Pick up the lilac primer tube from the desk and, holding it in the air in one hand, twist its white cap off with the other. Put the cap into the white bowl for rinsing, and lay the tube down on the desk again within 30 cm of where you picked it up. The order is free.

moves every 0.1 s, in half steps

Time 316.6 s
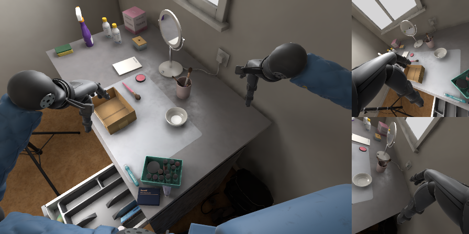C555 R560616358500600500516500599096t517487622i529606624m506607625r482607621e624586296 L445617336500600500484500401096t517513622i529394623m506393625r482393621e402613262

R502498496 L502498496
hold
Rr501490501
Rr504458495
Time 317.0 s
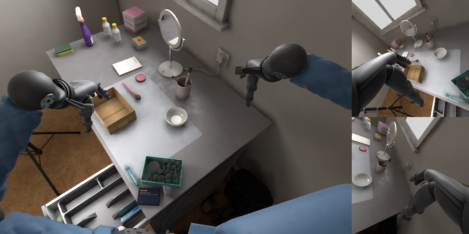C555 R560616358500600500516500599096t517487622i529606624m506607625r482605621e624586296 L445617336500600500484500401096t517513622i529394623m506393625r482393621e402613262

Rr505437468
Rr504448448
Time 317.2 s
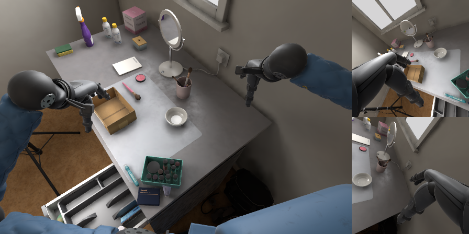C555 R560616358500600500516500599096t517487622i529606624m506607625r486564614e624586296 L445617336500600500484500401096t517513622i529394623m506393625r482393621e402613262

Rr501476454
Rr500496476
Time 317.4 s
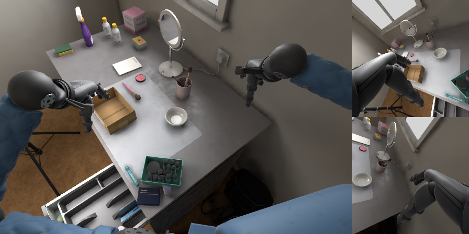C555 R560616358500600500516500599096t517487622i529606624m506607625r487541581e624586296 L445617336500600500484500401096t517513622i529394623m506393625r482393621e402613262

Rr500500492
hold
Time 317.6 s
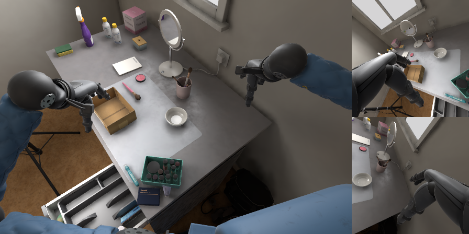C555 R560616358500600500516500599096t517487622i529606624m506607625r487540569e624586296 L445617336500600500484500401096t517513622i529394623m506393625r482393621e402613262

hold
Lr501511502
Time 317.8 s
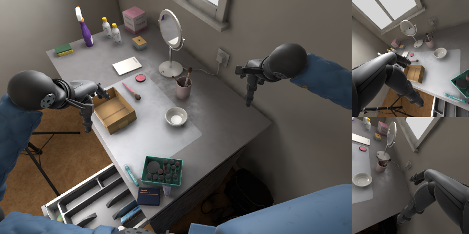C555 R560616358500600500516500599096t517487622i529606624m506607625r487540567e624586296 L445617336500600500484500401096t517513622i529394623m506393625r482393621e402613262

Lr504542495
Lr505563468
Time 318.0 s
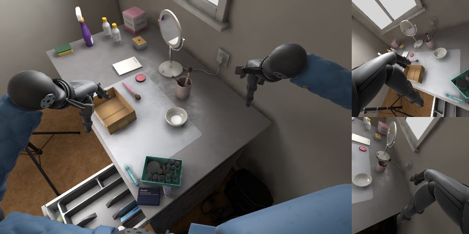C555 R560616358500600500516500599096t517487622i529606624m506607625r487540567e624586296 L445617336500600500484500401096t517513622i529394623m506393625r485422621e402613262

Lr504552450
Lr501525456
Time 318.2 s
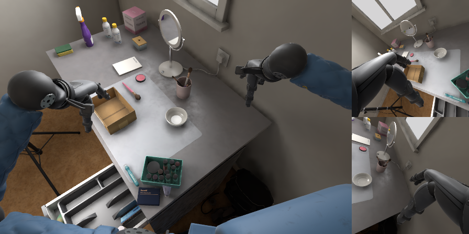C555 R560616358500600500516500599096t517487622i529606624m506607625r487540567e624586296 L445617336500600500484500401096t517513622i529394623m506393625r487459583e402613262

Lr500505478
Lr500501493
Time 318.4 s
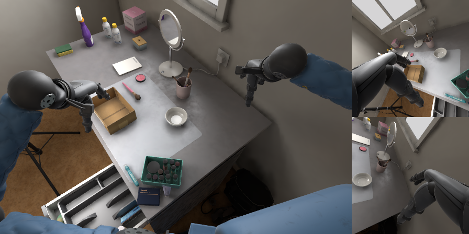C555 R560616358500600500516500599096t517487622i529606624m506607625r487540567e624586296 L445617336500600500484500401096t517513622i529394623m506393625r487461571e402613262

Rt500501500 Lr500499495
R496500494502494500500t500506502i499494501m500494500 L499502512506502502500t500494502i499506501m500506500
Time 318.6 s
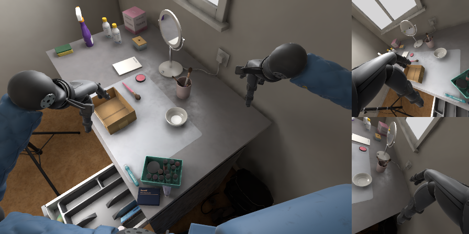C555 R560616358500600500515500599096t517487622i529606624m506607625r487540567e624586296 L445617337500600501484501401096t517513622i529394624m506393625r487460568e402613262

R489506485506486498500t500511502i499489501m500488500 L497512534516504507500t500489502i499511501m500512500
R480514472512474495500t500514502i499489501m500488500 L498526560527508516500t500488502i499511501m500512500
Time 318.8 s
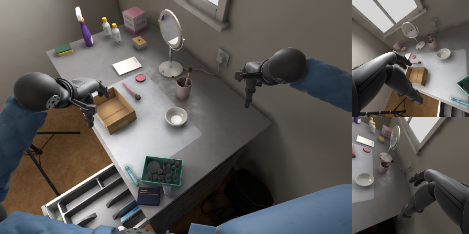C555 R558618356501600503508497600086t517495624i528597625m506599625r487540567e625587296 L445619342496600508482507402086t517505624i528403625m506402625r487460567e402615263

R471520462517462493500t500511500i499488500m500488500 L500536584540516525500t500488500i499512500m500512500
R463524455519456493500t500509499i499488500m500488500 L503536594550522534500t500490500i499512500m500512500
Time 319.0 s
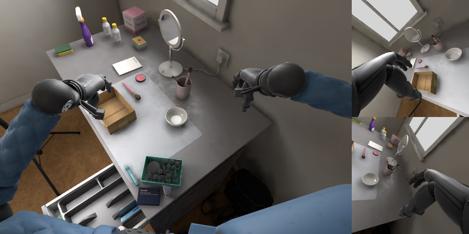C555 R554620352503599510492490599072t517503624i528590625m506592625r487540567e627588296 L444623353487596525474521406072t517498624i528410625m506408625r487460567e402618264

R461526453519452491500t500508499i499489500m500488500 L509532593555528542500t500491500i499511500m500512500
R462528451519450491500t500511500i499489500m500488500 L518522582556532550500t500489500i499511500m500512500
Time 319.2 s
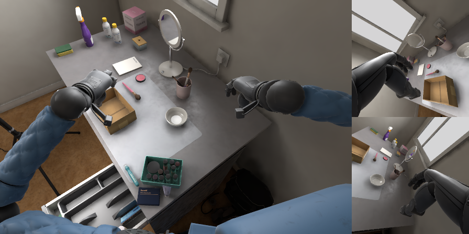C555 R549623348504598519473483595060t517507623i527583625m506584625r487540567e630589295 L445626364475585546459533415060t517493624i527417625m506416625r487460567e402623266

R464528451521452492500t500513500i499488500m500488500 L527512568556534554500t500490500i499512500m500512500
R464528451521452492500t500511500i499488500m500488500 L538502551556536558500t500491500i499506500m500507500
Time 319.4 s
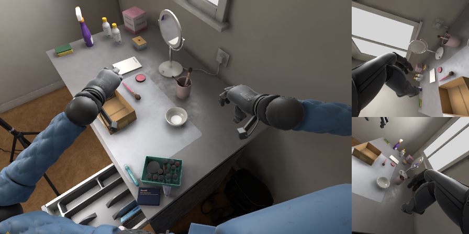C555 R545627343503596527455477586044t517515624i526576625m506576625r487540567e632591296 L448627372466567566441539429046t517486624i526424625m506424625r487460567e402626267

R461528453519452493500t500510500i499495500m500495500 L546496535556538562500t500491500i499505500m500505500e504544506
R463530453519450493500t500507500i500495500m500495500 L553492522555536566500t500497499i500504499m500503499r500500499e509562513
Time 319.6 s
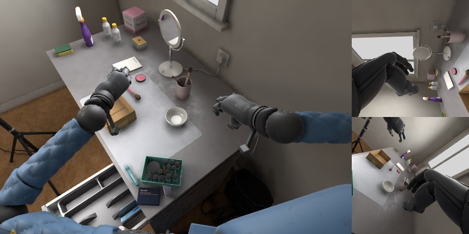C555 R540630338500594535439472574035t517521624i526572625m506572625r487540567e634594296 L453626377463543582423535447039t517481624i526426625m506426625r487460567e403630267

R463530453519450491500t500504499i500496499m500497499r500500499 L557486510557534566500t501483496i499512498m500511497r500500497
R463528453519452491500t501517496i499488498m500489497r500500497 L562482497557532568500t500498500i500501500m500502500r500500499
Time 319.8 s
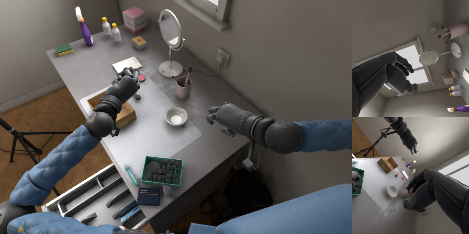C555 R536634333496591541425470559029t517524623i525568624m506570624r487540566e635596297 L460623378467514593410523464026t517474622i525433624m506432623r487460565e404637268

R463528453521452492500t500499500i500499500m500499500r500501500 L565482485557528570500t500489498i500504499m500504499
R465530453521452494500t501510498i500496499m500495499r500500499 L566482475557524572500t499506502i500495501m500496502r500500502
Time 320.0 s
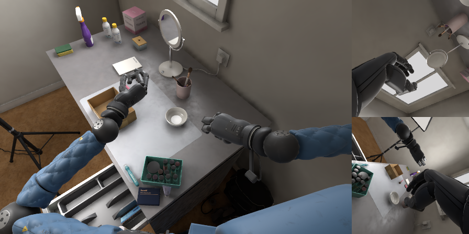C555 R533636329492588546417469546017t517531622i525564624m506565623r487540565e635599297 L465621377473492596404509474026t517474623i526431624m506431624r487460565e405641268

R465528453519452493500t499493502i500505501m500504502r500500502 L566482469559522573500m500497501
R463528453519450491500r500500501 L565484463561518573500t500506501
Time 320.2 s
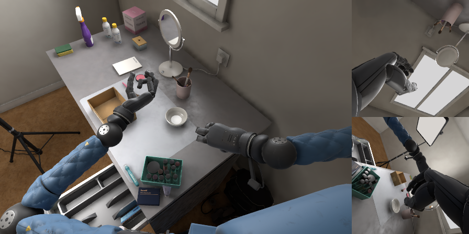C555 R528639325486585551409469527018t518531622i525565624m506566624r487540566e635601298 L473618374488465593403486482030t517476624i526429625m506429624r487460567e405644268

R463530453521450492500 L561488456563514573500
R465530453521452492500i500502500 L560492452565512575500
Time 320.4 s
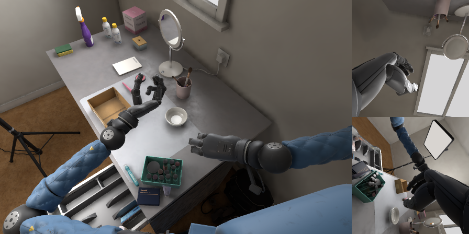C555 R523644319477581555404471502027t517525624i525568625m506569625r487540567e634603299 L483616367511438578411459480033t517478624i526428625m506428625r487460567e406647268

R465528455519452491500e486494505 L558496450565510575500
R463528455519450493500e474466498 L552502452567506573500
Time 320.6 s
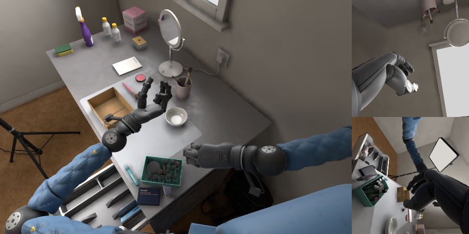C555 R518647314469577555405475481028t516524624i526569625m506569625r487540567e633603300 L490616362533427560425441469033t517478624i526428625m506428625r487460567e406648267

R463528457521452494500e464446495 L548506453571504571500
R465530457519452491500e456446495 L541510457573502572500
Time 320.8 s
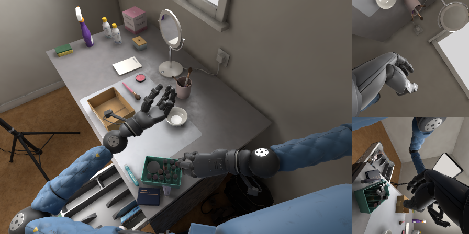C555 R514651309461574555410480462028t516524624i526569625m506569625r487540567e628597300 L496617356554425539442434453033t517478624i526428625m506428625r487460567e407651267

R465528455519452491500e446456496 L535514458573500572500
R465528457521452492500e440458496 L529520464573498572500
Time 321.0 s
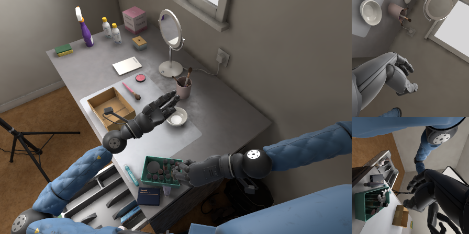C555 R509654304453571552418487445028t516524624i526569625m506569625r487540567e623592299 L500620351573435519461436434033t517478624i526428625m506428625r487460567e408653267

R465528457521450492500 L522522472575498572500
R469540462517456491500 L514524479577498572500
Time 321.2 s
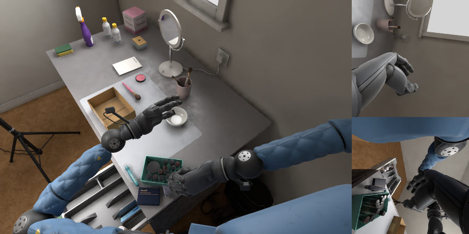C555 R506656301448569549427493433028t516524624i526569625m506569625r487540567e616588298 L502623349586449507473445421033t517478624i526428625m506428625r487460567e408654266

R476558468513466493500 L505526488579496570500e506512504
R486568479508478497500 L498522498575496566500e504504506
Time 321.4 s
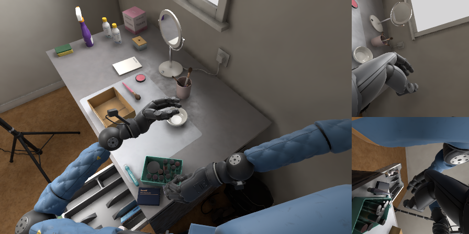C555 R502665297442568545438499422028t516524624i526569625m506569625r487540567e610589300 L503628347598480495489472404033t517478624i526428625m506428625r487460567e409655267

R495568490 L494516502568496561500e502502506
R498556496502498500500 L492510503555496548500e502500506
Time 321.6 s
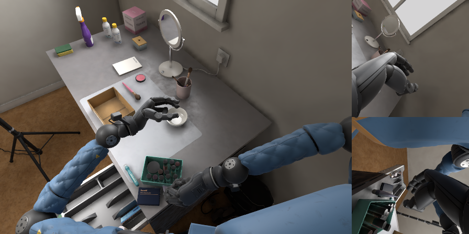C555 R502673297442568544440500420028t516524624i526569625m506569625r487540567e608596303 L502631348600503494494495400033t517478624i526428625m506428625r487460567e409655267

R500540496 L492506503538498533500
R502522496 L494500502523498518500
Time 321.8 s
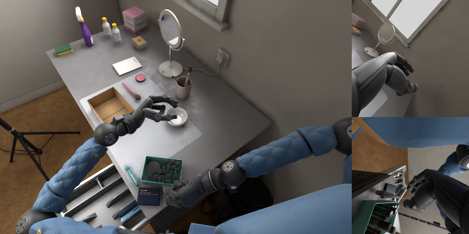C555 R502677296441568544440500420028t516524624i526569625m506569625r487540567e608602305 L501632349599514496495506400033t517478624i526428625m506428625r487460567e409655267

L498498498510498507500
hold
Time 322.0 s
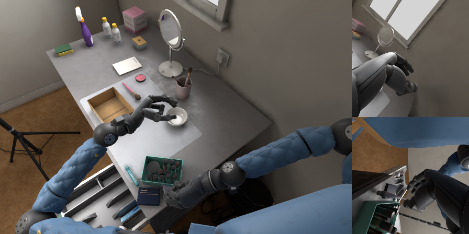C555 R502677296441568544440500420028t516524624i526569625m506569625r487540567e608603305 L500632349599516497496509400033t517478624i526428625m506428625r487460567e409655267

hold
hold
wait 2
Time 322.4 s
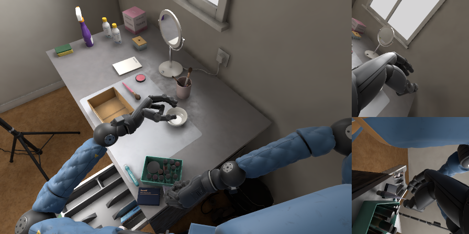C555 R502677296442568544440500420028t516524624i526569625m506569625r487540567e608603305 L500632349599516497496508400033t517478624i526428625m506428625r487460567e409655267

R502496496 L504494494
hold
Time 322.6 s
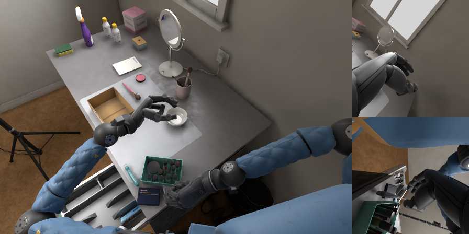C555 R502677296442568544440500420028t516524624i526569625m506569625r487540567e608603305 L501632348599515497496508400033t517478624i526428625m506428625r487460567e409655267

R502496498
hold
hold
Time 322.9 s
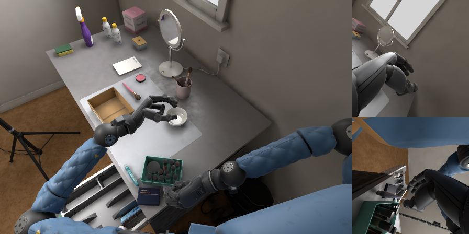C555 R502677296442568544440500420028t516524624i526569625m506569625r487540567e608602305 L501632348599515497496508400033t517478624i526428625m506428625r487460567e409654267

R496510502500498500500
R492522505
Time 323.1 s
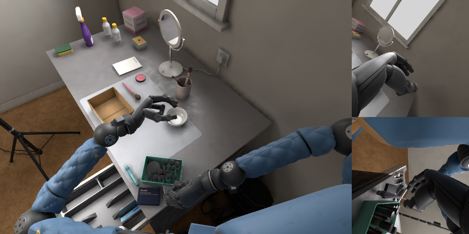C555 R501678297441568544440500420028t516524624i526569625m506569625r487540567e607603305 L501632348599515497496508400033t517478624i526428625m506428625r487460567e409654267

R487534507500496500500
R485540509500494500500
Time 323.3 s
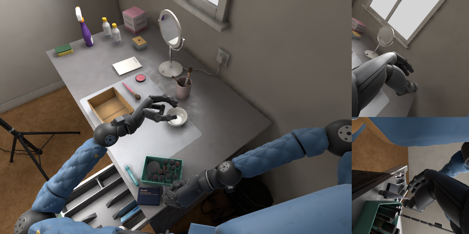C555 R500682298441568543441500419028t516524624i526569625m506569625r487540567e605606306 L501632348599515497496508400033t517478624i526428625m506428625r487460567e409654267

R485536509500496500500
R487530507500496500500
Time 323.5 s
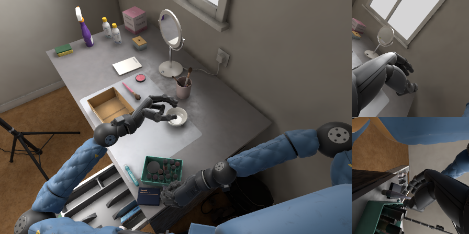C555 R498686299440568542443500418028t516524624i526569625m506569625r487540567e603610307 L501632349599515497496508400033t517478624i526428625m506428625r487460567e409654267

R491526507
R494520506500498500500
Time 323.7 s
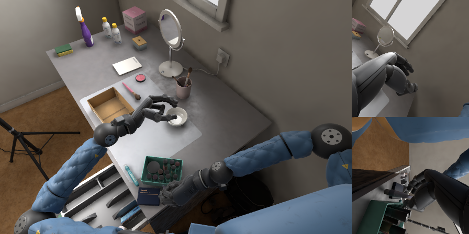C555 R497690300440568541444500417028t516524624i526569625m506569625r487540567e601612307 L501632348599515497496508400033t517478624i526428625m506428625r487460567e409654267

R496508502
hold
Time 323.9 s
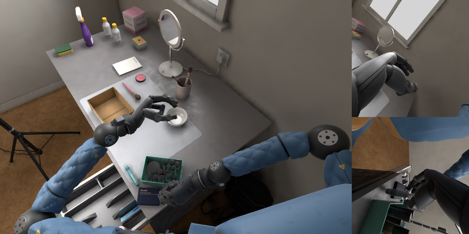C555 R496691300439569541444500417028t516524624i526569625m506569625r487540567e600613307 L501632348599515497496508400033t517478624i526428625m506428625r487460567e409654267

hold
R502498498t500504500i500498500m500496500
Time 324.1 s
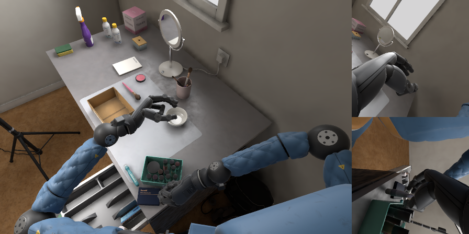C555 R496691300439568541444500417028t516524624i526569625m506569625r487540567e600613307 L501632348599515497496508400033t517478624i526428625m506428625r487460567e409654267

Rt500506500i500496500m500494500
Rt500506500i500496500
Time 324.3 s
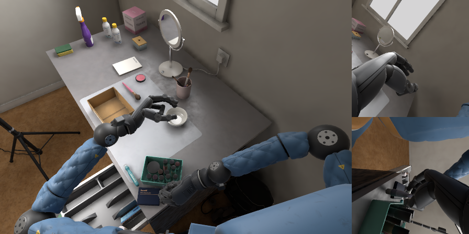C555 R496691300439568541444500417021t516528624i525567625m506565625r487540567e600613307 L501632348599515497496508400033t517478624i526428625m506428625r487460567e409654267

Rt500505500i500495500m500494500
Rt500505500i500495500m500494500
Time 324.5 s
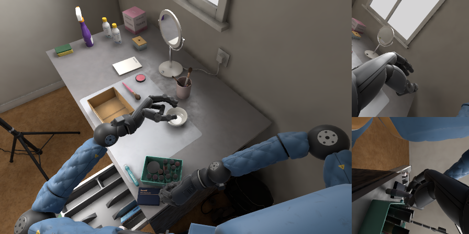C555 R496691300440568541444500417015t517531624i525564625m506562625r487540567e600613307 L501632348599515497496508400033t517478624i526428625m506428625r487460567e409654267

Rt500505500i500495500m500494500
Rt500505500i500495500m500494499
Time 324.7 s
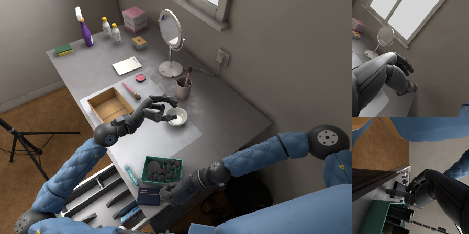C555 R496691300440568541444500417011t516533624i525561625m506559626r487540567e600613307 L501632348599515497496508400033t517478624i526428625m506428625r487460567e409654267

Rt500499500i500495500m500499499
Ri500495500
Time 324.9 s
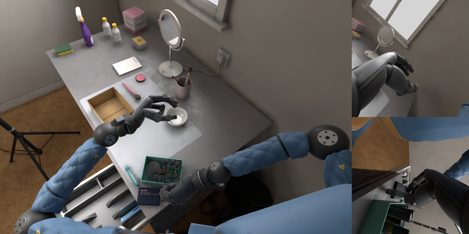C555 R496691300440568541444500417010t516533624i525559625m506558625r487540567e600613307 L501632348599515497496508400033t517478624i526428625m506428625r487460567e409654267

Rt501504499i500499500m500497499
Rt501510498i500499499m500495499r500500499
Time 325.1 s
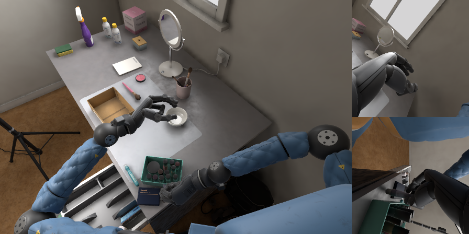C555 R496691300440568541444500417009t516532624i524558625m506558625r487540567e600613307 L501632348599515497496508400033t517478624i526428625m506428625r487460567e409654267

Rt501514496i500498498m500494498r500500497
Rt501514496i500495498m500494497
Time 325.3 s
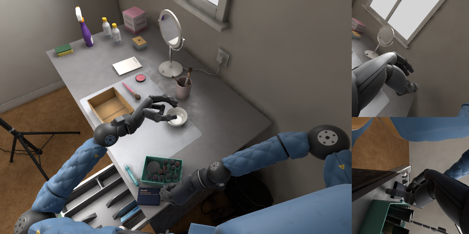C555 R496691300440568541444500417007t517535624i525559625m506557625r487540565e600613307 L501632348599515497496508400033t517478624i526428625m506428625r487460567e409654267

Rt501512496r500500497
Rt501511497m500493497r500500497
Rr500500497
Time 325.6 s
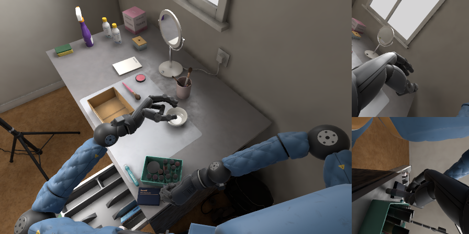C555 R496691300440568541444500417007t517535624i525559625m506557625r487540563e600613307 L501632348599515497496508400033t517478624i526428625m506428625r487460567e409654267

hold
R502494496r500500497
